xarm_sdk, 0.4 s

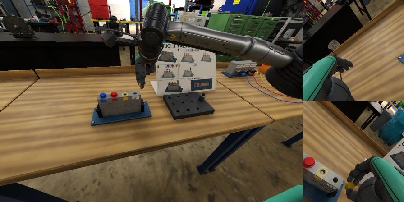R 547 -91 170, -1 -1 -100, 100 -2 -1, 12, tips 15 33 124, 24 60 125, 6 60 125, -10 43 56, -22 42 51. L 482 303 299, 0 0 -100, -100 0 0, 96, tips 15 12 123, 21 -106 124, 4 -106 125, -13 -107 122, -28 -104 102. Base. Head -15 28. Camera 179 -24 385, 74 -23 -63, -25 -97 5
right.set_servo_cartesian([546.7, -91.0, 170.3, -179.4, 0.7, 89.1])
right.set_gripper_position(103)
right.move_thumb(14.6, 33.4, 123.6)
right.move_index(24.2, 59.6, 125.0)
right.move_middle(6.2, 60.3, 125.0)
right.move_ring(-9.9, 42.9, 56.0)
right.move_little(-21.7, 41.6, 51.0)
left.set_servo_cartesian([482.0, 303.3, 299.1, 180.0, 0.1, -90.0])
left.set_gripper_position(850)
left.move_thumb(15.1, 12.0, 123.1)
left.move_index(21.1, -105.7, 124.2)
left.move_middle(4.0, -106.2, 125.3)
left.move_ring(-12.5, -106.9, 121.5)
left.move_little(-28.1, -104.4, 102.2)
base.move(0.0, 0.0, 0.0)
head.move(-15.0, 28.0)

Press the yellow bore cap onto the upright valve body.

right.set_servo_cartesian([560.0, -24.5, 154.7, -179.8, 0.5, 89.1])
right.set_gripper_position(0)
right.move_thumb(15.9, 51.2, 117.6)
right.move_index(22.5, 50.9, 122.1)
right.move_middle(5.7, 51.7, 121.3)
right.move_ring(-10.2, 42.4, 56.2)
right.move_little(-21.3, 41.4, 51.3)
left.set_servo_cartesian([481.9, 303.3, 299.1, 180.0, 0.0, -90.0])
base.move(0.0, 0.2, 0.0)
